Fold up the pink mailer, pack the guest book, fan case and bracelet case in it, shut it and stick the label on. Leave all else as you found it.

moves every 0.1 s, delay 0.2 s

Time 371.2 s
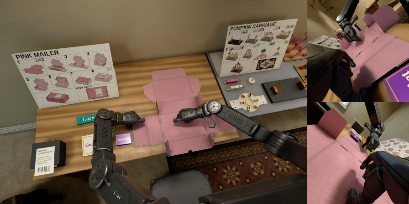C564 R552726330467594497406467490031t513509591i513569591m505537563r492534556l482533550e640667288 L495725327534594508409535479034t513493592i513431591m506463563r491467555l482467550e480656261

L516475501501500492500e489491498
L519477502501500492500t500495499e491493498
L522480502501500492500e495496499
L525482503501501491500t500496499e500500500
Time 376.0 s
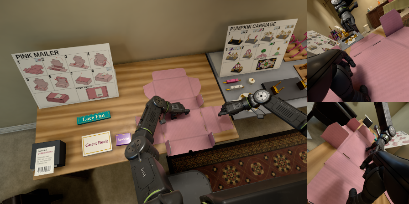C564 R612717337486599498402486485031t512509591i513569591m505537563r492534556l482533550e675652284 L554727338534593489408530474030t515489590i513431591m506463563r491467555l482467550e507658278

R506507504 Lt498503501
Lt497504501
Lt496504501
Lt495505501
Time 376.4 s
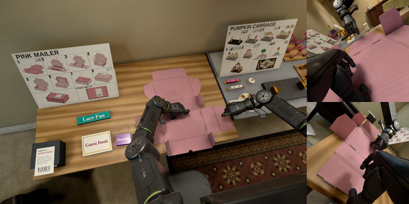C564 R617721338489599499402489485031t512509591i513569591m505537563r492534556l482533550e674652284 L554727338532594489408529474029t515488590i513431591m506463563r491467555l482467550e507658279

Lt494505501
hold
R502503502 Lt493505500
Lt493505500
Lt493506500
Lt493506500
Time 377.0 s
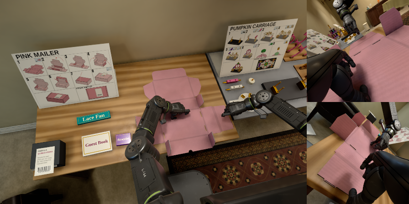C564 R617721338489599499402489485031t512509591i513569591m505537563r492534556l482533550e674653285 L554727338532594489408528474030t515489591i513431591m506463563r491467555l482467550e507658279

hold
Lt493506499
hold
R501510503499499500500 Lt492506499
R502520504
R502526504
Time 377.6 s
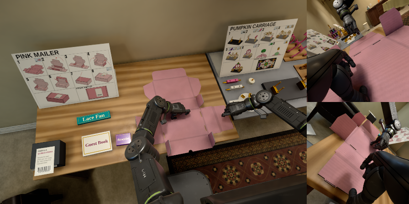C564 R617721338489599499402489485031t512509591i513569591m505537563r492534556l482533550e674653285 L554727338532594489408528473031t514490591i513431591m506463563r491467555l482467550e507658278

R501526503
R498519502
R495512502
R494506502 Lt492506498
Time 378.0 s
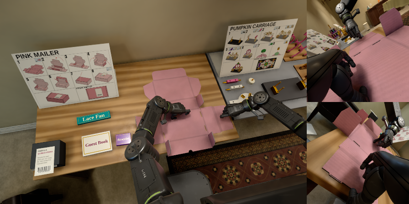C564 R618727338489599498402489485031t512509591i513569591m505537563r492534556l482533550e671655286 L554727338532594489408528473031t513490591i513431591m506463563r491467555l482467550e507658278

R492505501e499499504
R494503501498500505500
R497500501497500512500
R499497502497500519500
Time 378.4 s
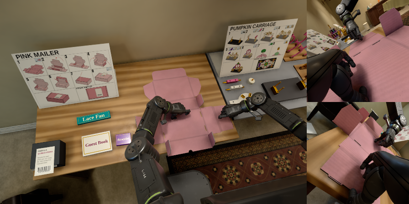C564 R616729338490599499402489485031t512509591i513569591m505537563r492534556l482533550e669656286 L554727338532594489408528473031t513490591i513431591m506463563r491467555l482467550e507658278

R500494502497500523500
R501490503497500523500t500503499
R500486503497500522500
R498482503497500519500t500505498 Lt493505497
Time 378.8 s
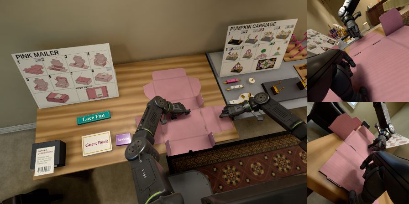C564 R615727338471596495405471485034t512507592i513569591m505537563r492534556l482533550e668657286 L554727338532594489408528473032t513491591i513431591m506463563r491467555l482467550e506658278

R494479502498500515500e506496499
R489478501498499512500e510494498 Lt493504497
R486479500498499509500t500505498
R482481499498499508500
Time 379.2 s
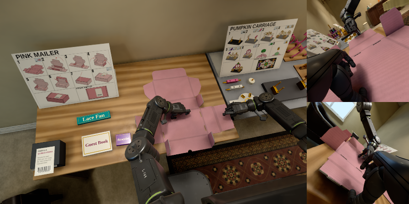C564 R615720338454588493413453487032t513508591i513569591m505537563r492534556l482533550e667658286 L554727338532594489408528473033t512492591i513431591m506463563r491467555l482467550e506658278

R478484499498500508500t500504498 Lt495503497
R475487498499500508500
R474491498499500508500t499501499 Lt496502497
R474495498t499499499 Lt496503498
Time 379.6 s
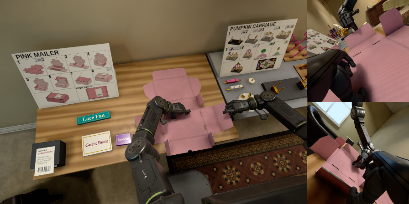C564 R611713337448585492416447487028t513512590i513569591m505537563r492534556l482533550e670656285 L554727338532594489408528473033t511492591i513431591m506463563r491467555l482467550e506658278

R475499498t499497500 Lt496503498
R480505499t499496500
R488511500499500499500t499495500
R497518502500500495500t499495500 Lt497504498
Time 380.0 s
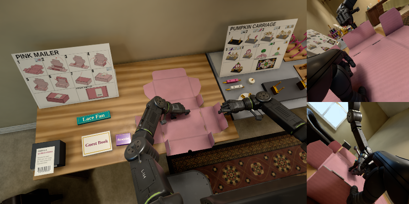C564 R601709335443582491419442487027t513514590i513569591m505537563r492534556l482533550e669658284 L554727338532594489408528473031t511490590i513431591m506463563r491467555l482467550e506658278

R503524503500499491500t500494500
R504525503501499488500
R502527502502500486500
R496514501501500488500
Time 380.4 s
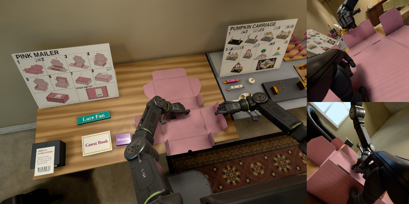C564 R600713335448585491416447487031t512509591i513569591m505537563r492534556l482533550e668659284 L554727338532594489408528473031t512490591i513431591m506463563r491467555l482467550e506658278

R489495500
R484478500
R480469499t501500499
R477467498
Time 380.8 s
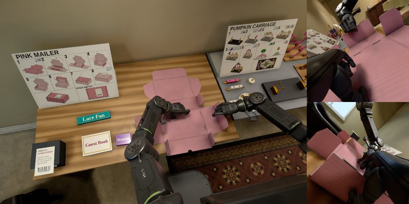C564 R599716335458590493411457486033t512508591i513569591m505537563r492534556l482533550e668658285 L554727338532594489408528473031t512490591i513431591m506463563r491467555l482467550e506658278

R473469497500500501500t501502499l500500499 Lt497504499
R470474496t500504499
R468479496t500505499
R474487497r500500499
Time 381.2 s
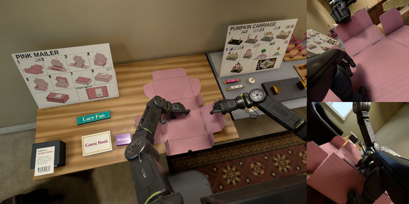C564 R592705334459591494410459486035t513505591i513569591m505537563r492534556l482533551e671655285 L554727338532594489408528473032t513491591i513431591m506463563r491467555l482467550e506658278

Rt500506498
R502500501
R519501504t499505498r500499500
R529499506t499504498
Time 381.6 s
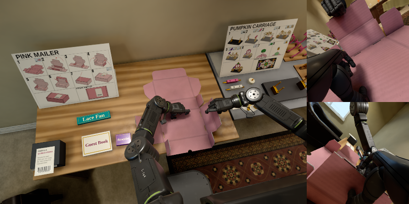C564 R584700333459591494410459485032t513508591i513569591m505537563r492534555l482533550e671655286 L554727338532594489408528473031t513491591i513431591m506463563r491467555l482467550e507658278

R530493506l501499499
R529483506l501500500
R527473506t500499499 Lt496504499
R518476501499502495500t500498500l500500501
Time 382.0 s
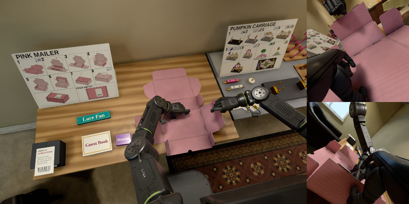C564 R592698334458591493411458486027t513513590i513569591m505537563r492533555l482533549e674653285 L554727338532594489408528473031t513491591i513431591m506463563r491467555l482467550e506658278

R504488495500506489500t500497501e514481504
R492500488500509484500t500497501
R485507484500511482500
R484508483500512482500
